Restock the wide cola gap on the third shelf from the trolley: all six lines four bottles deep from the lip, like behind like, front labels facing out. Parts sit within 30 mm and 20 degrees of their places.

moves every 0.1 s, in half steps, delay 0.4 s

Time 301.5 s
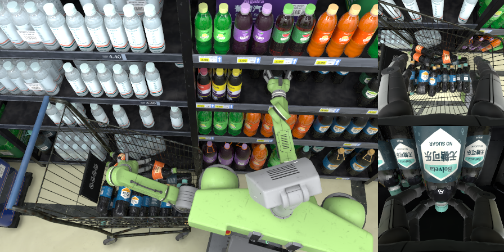C562 R584800481509499600400499509053t519466645i518535646m482518645r482483645e595836352 L415860389504583555600500493126t519573647i518427647m482427647r482573647e482837338

R506502514
R505510505
R502512501
hold
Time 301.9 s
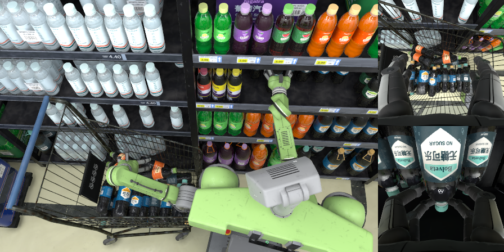C562 R585799484509500600400500509053t519466645i518535646m482518645r482483645e595834354 L415860390504583555600500493126t519573647i518427647m482427647r482573647e482837338

hold
hold
hold
R502498499500500500500
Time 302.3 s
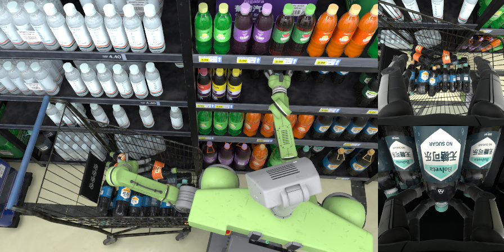C562 R585800485509499600400500509053t519466645i518535646m482518645r482483645e595834355 L415860389504583555600500493126t519573647i518427647m482427647r482573647e482837338

hold
hold
hold
R501496496
